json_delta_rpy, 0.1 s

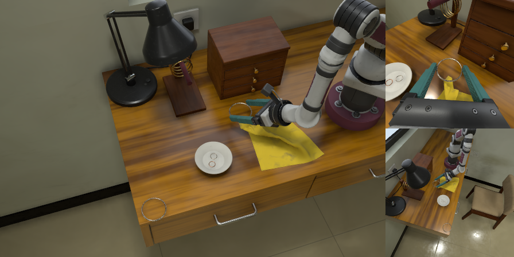R 215 -290 68, -19 -77 -61, -97 24 0, 67. Camera 948 -53 1060, -50 -28 -82, -47 88 -1

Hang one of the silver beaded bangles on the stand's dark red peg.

{"arm": {"position": {"x": 3.3, "y": -4.7, "z": 4.1}, "rotation": {"roll": -0.2, "pitch": -0.5, "yaw": 0.0}, "grip": 0.71}}
